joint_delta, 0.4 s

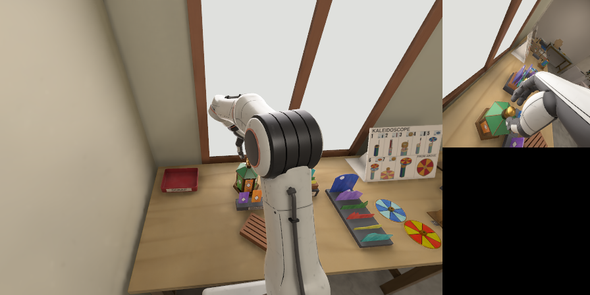R joints -7 26 89 -64 89 86, 651 -60 232, 0 1 -100, -4 -100 -1, 44, tips 22 34 177, 33 98 178, 9 100 178, -14 57 94, -30 56 85. Torso joints 522. Base. Camera 26 147 819, 76 -9 -64, -12 -99 0

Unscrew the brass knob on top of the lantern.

R501506520506475528484t500508500i500490500m500490500r500500500l500500500 B500500500
